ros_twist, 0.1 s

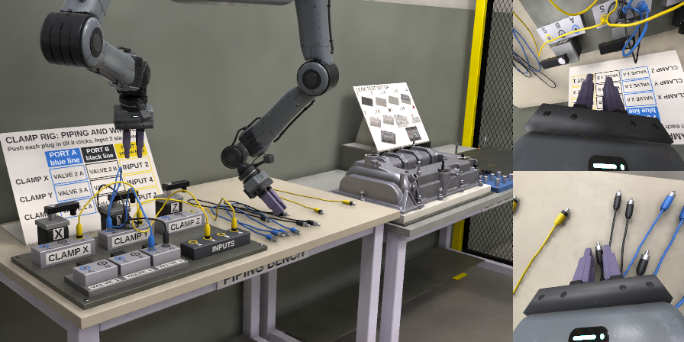R 115 -263 22, -58 -41 -71, -57 82 0, 20. L 184 174 226, 21 -7 -97, 31 95 0, 21. Base. Camera -1243 828 537, 78 -58 -22, -59 -81 2

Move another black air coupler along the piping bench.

right_twist: {linear: {x: 0.000, y: 0.000, z: 0.000}, angular: {x: 0.00, y: 0.00, z: 0.00}}
right_gripper: {position: 0.000}
left_twist: {linear: {x: 0.000, y: 0.000, z: 0.000}, angular: {x: 0.00, y: 0.00, z: 0.00}}
left_gripper: {position: 0.021}
cmd_vel: {linear: {x: 0.000, y: 0.000}, angular: {z: 0.00}}
